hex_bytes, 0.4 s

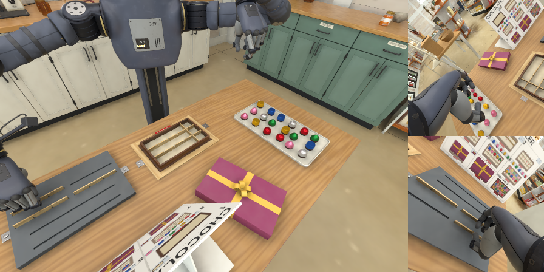R -422 501 231, 0 100 0, 67 0 -75, 2, tips 17 35 106, 18 60 108, 6 43 74, -10 41 66, -22 39 60. L 128 251 588, 0 100 0, -33 0 94, 22, tips 16 -21 106, 17 -73 108, 6 -44 74, -10 -40 66, -22 -39 60. Base. Camera 515, 3 72 69, 100 -4 0

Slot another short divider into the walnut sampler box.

8077F88AF800800800FB1800800800800800800800800800800800800800800800800800800800800800C3E800800800800800800800800800800800800800800800800800800
